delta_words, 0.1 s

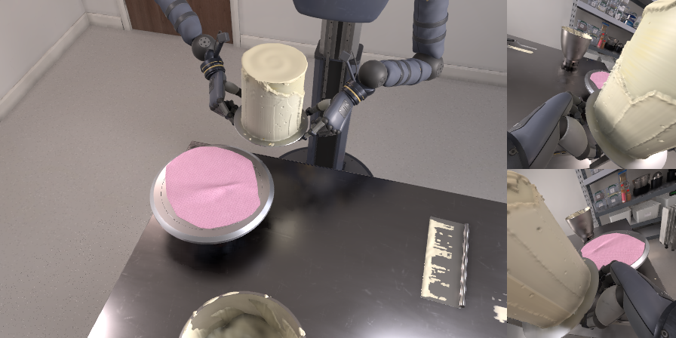R -50 875 954, 77 55 -32, -43 6 -90, 46, tips 10 6 124, 12 90 125, 6 44 71, -10 40 63, -21 40 57. L 102 878 908, -81 57 15, 15 -6 99, 44, tips 9 -7 124, 12 -89 125, 6 -43 71, -10 -41 63, -21 -40 57. Camera 1034, -2 76 65, 100 3 0

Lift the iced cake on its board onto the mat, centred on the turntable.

R left 30 up 6 near 32 tipnear 1 ccw 1 tipleft 1 open 2t505499500i503500500m500500501r500500501l500500500 L left 37 up 9 near 29 tipnear 1 close 16t506495501i503508501m500500497r499500497l500500499
